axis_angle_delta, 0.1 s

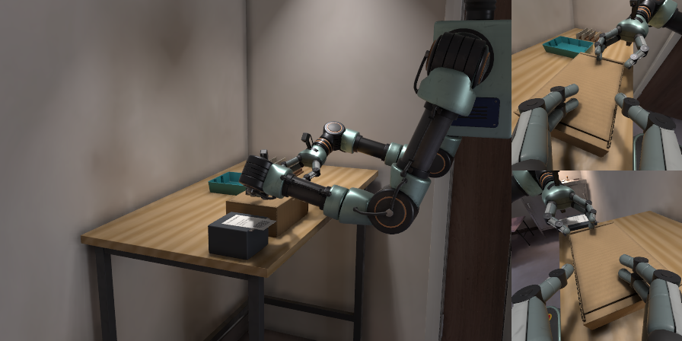R 538 -78 114, 27 87 -41, 95 -31 -5, 65, tips 0 -42 145, 12 40 146, -12 40 147. L 542 66 119, 22 -88 -41, -97 -26 4, 52, tips 0 35 146, 12 -34 147, -12 -35 147. Base. Camera -41 1454 537, 40 -89 -24, -91 -41 -1

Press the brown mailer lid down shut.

right position: 0.0 0.0 1.4; rotation: 0.36 0.36 0.86 0.1; gripper: 6.5; thumb: 0.0 0.0 0.0; index: 0.0 0.0 0.0; middle: 0.0 0.0 0.0
left position: -1.1 2.1 1.1; rotation: 0.51 -0.86 0.10 7.6; gripper: 3.7; thumb: 0.0 -0.7 0.0; index: 0.0 0.7 0.0; middle: 0.0 0.7 0.0
base: 0.0 0.0 0.0
